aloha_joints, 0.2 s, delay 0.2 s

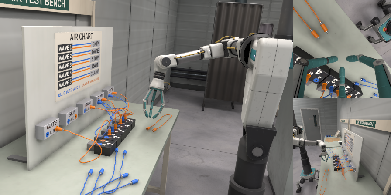R joints 78 84 -94 109 95 -65 -84, 462 -456 120, 8 25 -96, -27 94 22, 26, tips 0 -19 200, 17 10 200, -16 9 200. Torso joints 493. Base. Camera 183 948 607, 21 -94 -26, -97 -23 7
[1.353, 1.467, -1.641, 1.896, 1.662, -1.128, -1.461, 0.15, 0.000, -0.019, 0.200, 0.017, 0.010, 0.200, -0.016, 0.009, 0.200, 0.493, 0.000, 0.000, 0.000]

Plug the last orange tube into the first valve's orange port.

[1.289, 1.457, -1.624, 1.591, 1.839, -1.146, -1.868, 0.15, 0.000, -0.019, 0.200, 0.017, 0.010, 0.200, -0.017, 0.010, 0.200, 0.493, 0.000, 0.000, 0.000]
